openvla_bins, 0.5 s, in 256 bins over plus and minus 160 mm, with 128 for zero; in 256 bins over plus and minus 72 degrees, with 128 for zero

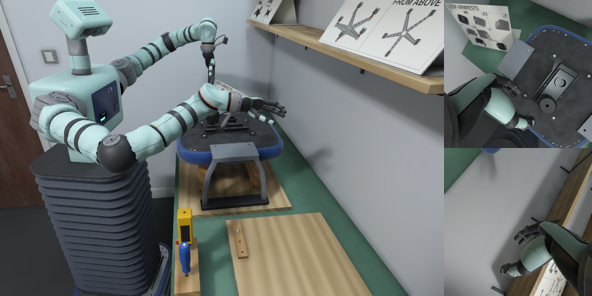R 159 -88 789, 81 49 -34, 57 -48 67, 52, tips 13 7 104, 20 72 106, 5 71 105. L -49 -304 1202, -1 97 -24, -1 -24 -97, 52, tips 12 -7 104, 18 -72 105, 3 -71 105. Base. Camera 767, 0 -88 -48

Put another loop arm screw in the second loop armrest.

105 169 154 180 126 181 165 128 128 128 128 128 128 128 128 128 128 128 128 128 128 128 163 128 128 128 128 128 128 128 128 128 128 128 128
